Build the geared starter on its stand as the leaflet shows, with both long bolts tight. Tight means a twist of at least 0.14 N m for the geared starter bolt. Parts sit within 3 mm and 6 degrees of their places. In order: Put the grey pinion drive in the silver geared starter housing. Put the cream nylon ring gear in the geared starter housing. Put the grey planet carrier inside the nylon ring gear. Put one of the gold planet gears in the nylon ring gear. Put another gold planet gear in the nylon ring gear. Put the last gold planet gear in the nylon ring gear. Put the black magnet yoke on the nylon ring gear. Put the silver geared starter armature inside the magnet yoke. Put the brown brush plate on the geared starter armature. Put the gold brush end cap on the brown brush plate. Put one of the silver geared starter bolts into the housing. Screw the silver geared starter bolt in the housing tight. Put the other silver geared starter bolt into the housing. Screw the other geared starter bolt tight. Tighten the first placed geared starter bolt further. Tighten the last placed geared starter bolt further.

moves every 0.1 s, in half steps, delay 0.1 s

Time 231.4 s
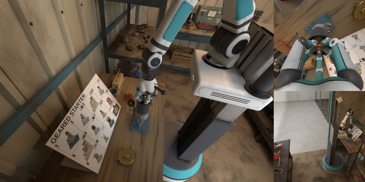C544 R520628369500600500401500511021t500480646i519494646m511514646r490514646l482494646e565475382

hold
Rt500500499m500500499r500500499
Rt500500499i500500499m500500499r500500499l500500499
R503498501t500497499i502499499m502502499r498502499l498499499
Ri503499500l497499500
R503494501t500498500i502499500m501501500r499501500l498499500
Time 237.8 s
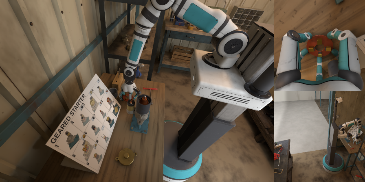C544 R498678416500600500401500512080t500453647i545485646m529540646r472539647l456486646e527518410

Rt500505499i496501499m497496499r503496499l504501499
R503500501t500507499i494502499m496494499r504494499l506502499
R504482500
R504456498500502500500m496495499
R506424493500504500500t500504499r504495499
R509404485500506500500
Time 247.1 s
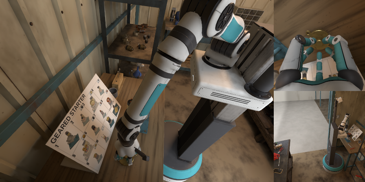C544 R500666310501600501400501500039t500472647i526491647m516522646r483523646l473492646e543518344

R503526501
R503530501
R503526501
R503514501
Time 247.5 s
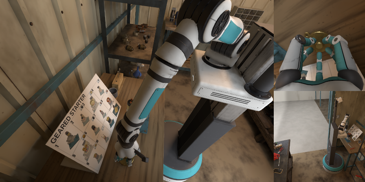C544 R500671310501600501400501500039t500472647i526491647m516522646r483523646l473492646e542521343

hold
hold
Rt500502500i499501500m500500501r501499500l501500500
Rt500505500i496502500m498497501r503496500l505501500
Rt500505500
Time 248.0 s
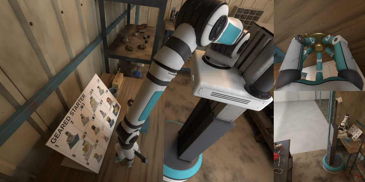C544 R500673310501600500400501500039t500473647i526491647m516522646r483523646l473491646e542523343

Rt500505500i495501500m497496500r503496500l505502500
Rt500505500i495501500m496495500r503496500l505502500
Rt500505500i495501500r503496500l505502500
Rt500505500i495502500m497495500r503496500l505502500
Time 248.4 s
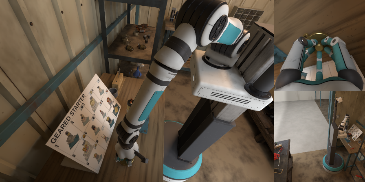C544 R500673310500600500400500500026t500480647i520493647m513517647r487517647l480493647e542523343

Rt500500499i495502500m497495500r503496500l505502500
Ri499500500m497495500r503496500l501500500
R501500502t500507497i492503496m495493496r505493496l509502496
Rt500519490i477508485m486482485r514482485l523507484
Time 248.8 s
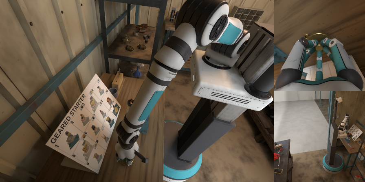C544 R500673310500600500400500500021t500480647i518494648m511514648r489515648l482494648e542523343

Rt500528483i465512472m479473473r521472473l535512472
R503494501t500529480i463512468m478470469r522470469l537512468
R503476503500496500500i464512469r522471470l536511469
R502452504500492500500l536510470
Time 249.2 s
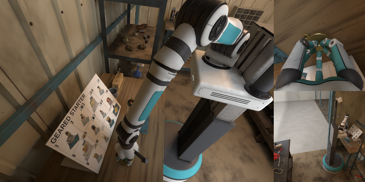C544 R500673310501600500400501500016t500483646i516495646m509513646r490513646l484496646e542523343

R505426511500482500500l536509470
R508408520500472500500i464511470
R513402531500466500500
R516402539500466500500
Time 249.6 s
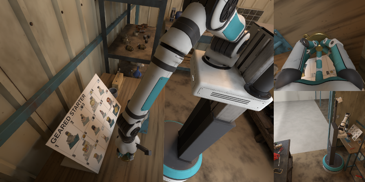C544 R500659312500600500401500487016t500483646i516495646m509513646r490513646l484496646e545511347

R518406549502466499500
R520412554502466499500
R522416560500466500500
R522418564500466500500
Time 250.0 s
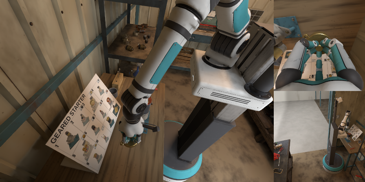C544 R504637324500600500409500459016t500483646i516494646m509513646r490513646l484496646e555489359

R523422568502466499500r523472471l537508470
R525426572502466499500
R528430575502466499500
R530432579502466499500
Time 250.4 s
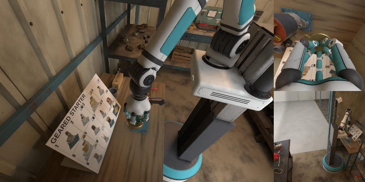C544 R509622337500600500420500439016t500483646i516494646m509513646r490513646l484496646e563480369

R529438583502466499500
R531446587502466499500t500527481i465514470l537507470
R530460589500466500500
R530478589500466500500
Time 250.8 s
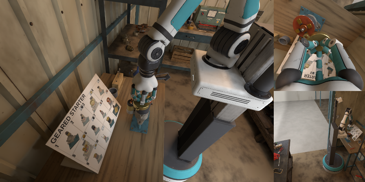C544 R515609354500600500439500421016t500483646i516494646m509513646r490513646l484496646e577470381

R523508568502472499500
R514530540502480499500
R506526515502488499500
hold
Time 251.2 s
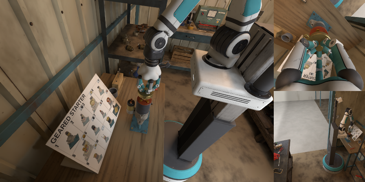C544 R520610368500600500457500410016t500483646i516495646m509513646r490513646l484495646e581468386

hold
R503496503i464511469l537506470
hold
hold
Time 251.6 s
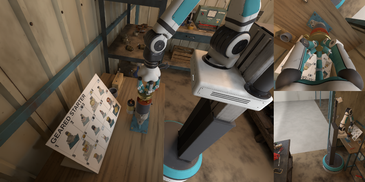C544 R520611369500600501458501409016t500483646i516495646m509513646r490513646l484495646e580468386

R503512501500504500500
R504526500500506500500
R504528500
R503520501
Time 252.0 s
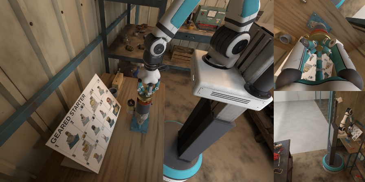C544 R520615368500600501456501410016t500483646i516494646m509513646r490513646l484495646e577469385

R503516503
R503516503
R503518501
R503516501
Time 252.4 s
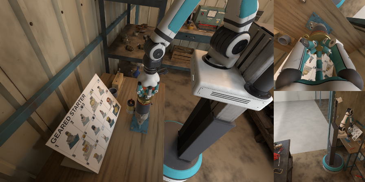C544 R520620369500600501456501410016t500483646i516494646m509513646r490513646l484495646e573471384

R503508501
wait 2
Rt500515492i480507487m488483487r514484487l521504487
Rt500499500i499500500m500499500r500499500l501500500
R503498501i501500500m500501500r500501500l499500500
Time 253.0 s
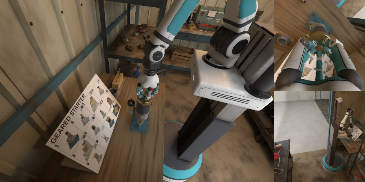C544 R520621368500600501456501410017t500483646i516494646m509513646r490513646l484495646e571472384

hold
R503498503t500500499i500500499m500500499r500500499l500500499
R503496503i500500499m500500499r500500499l500500499
R501488502t500496499i504499499m503504499r497503499l496498499
R501480502t500494500i506498500m505506500r496506500l494497500
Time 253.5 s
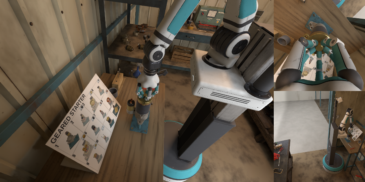C544 R520621369500600501456501410022t500480646i519493646m511515646r488515646l481494646e572472384

R503468501t500494500m505506500
R503462501t500498501i503499501m502503501r499503501l497499501
R503464501
R503474501
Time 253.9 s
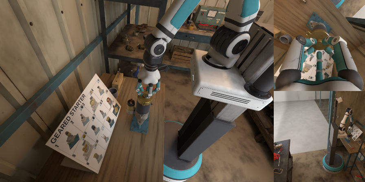C544 R520614368500600501456501410035t500474647i524492646m515521646r485520646l476492647e577469385

R503486501
hold
hold
Rt500499500
Rt500491503i512496504m505507503r495508503l488496504
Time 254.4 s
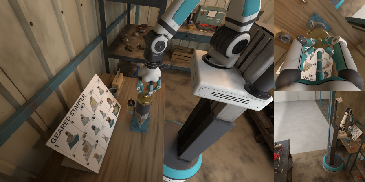C544 R520612368500600501456501410034t500475647i524492647m515521647r485520647l476492647e580468386

Rt500470506i539488506m518524506r482524506l458486505
Rt500449503i563480498m528539503r472539503l437480497
Rt500450497i572477480m530541497r469543497l433478484
Rt500466494i551484478m522531494r477531494
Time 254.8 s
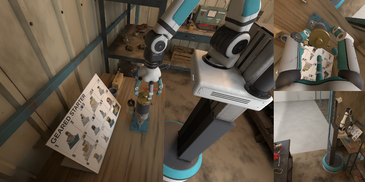C544 R520612368500600501456501410108t500435653i572477652m536549653r464549653l427476651e580468386

Rt500482495i527491483r488517495
Ri511496491l489497492
Ri505498495l491497492
R502496504499498503500t500506500m500499500r500499500
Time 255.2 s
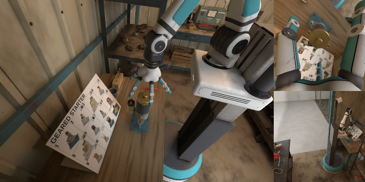C544 R520612368500600501456501410158t500409647i611464631m552572647r448572647l393465634e580468386

R498486512497492508500t500512500m497496500r503496500l496499496
R494476522494486517500t500512500m495493500r505493500
R488476535495482524500t500510499m494492499r506492499
R482482546498478527500t500507499m494492499r506492499
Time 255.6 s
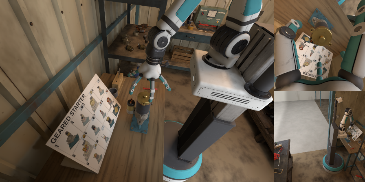C544 R519609371491600498463495407146t500421647i613463629m548566647r452567647l390465632e584467388

R476490553502476527500t500505500m494492500r506492500
R472496559506474526500t500504500m494492500r506492500
R470500564511472521500t500505500m494491500r506491500
R468502569514470518500t500506500m494491500r506491500
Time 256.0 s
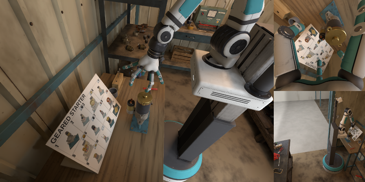C544 R513607383473596496483491402124t500429647i613463629m541556647r459556647l390465632e590465392

R466504570518472517500t500507500m493491500r507491500
R468506569518472517500t500508500m493491500r507491500
R469508567519472516500t500508500m493491500r507491500
R469508567522474517500t500508500m493491500r507491500
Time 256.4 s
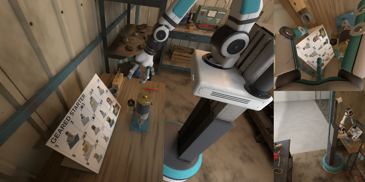C544 R505608397462593500505503400100t500438646i613463629m533545647r467545647l390465632e587466395

R472508563521476520500t500508500m493491500r507490500l497499497
R473508561521478520500t500508500m493490500r507490500
R475510562523480519500t500509500m493490500r507490500
R475510562525480520500t500510500m493490500r507491500
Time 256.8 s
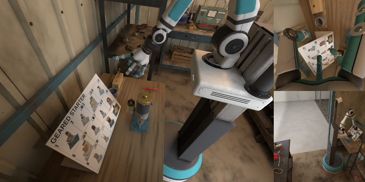C544 R497610412448585508523522405071t500449647i613463629m524533647r476533647l390465632e579468399

R474510563528478515500t500511500m493490500r507491500
R470512564529478508500t500511500m493490500r507490500
R467514567529478501500t500511500m493490500r507490500
R467514567529478497500t500511500m496495499r503495499
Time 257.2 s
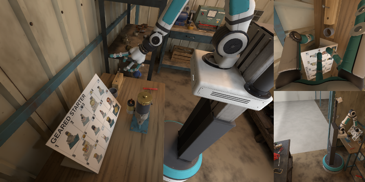C544 R491613424441580514534540415047t500462647i613463629m516523647r483523647l390464632e573471403

R472510559524482497500t500511500m496495499r503495499
R478508546518486497500t500511500r502496500
R490504528512492497500t500506500m500499500r501499500
Rt500506497i498501502m496494497r505494497l498499498
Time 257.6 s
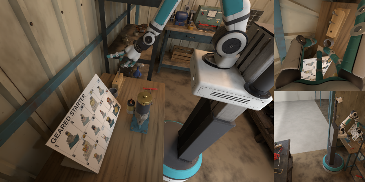C544 R485615435441579519546552428028t500475647i613463629m512517646r487517647l390464632e566475408

Rt500501500i500500501m500499500r501499500l497499497
Rt500503501
R501500502t500508497i498501502m497496497r504495497l499499499
R496508510497500493500t500500501i501500500m501501501r499501500l497499497
